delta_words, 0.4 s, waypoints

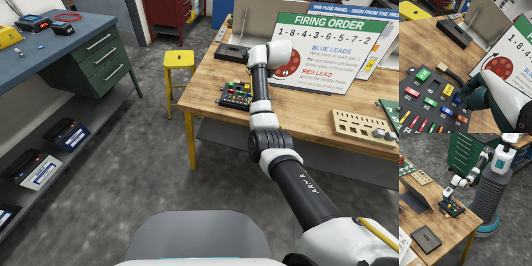R 267 450 607, -2 100 0, 30 0 95, 0, tips 15 42 123, 24 49 125, 6 48 124, -10 43 56, -22 42 51. Base. Camera 531, 0 81 59, 100 0 0

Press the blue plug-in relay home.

R left 1 up 1 tipright 1 open 33t500479501i500523501m500523501r500497509l501497507 B500500500
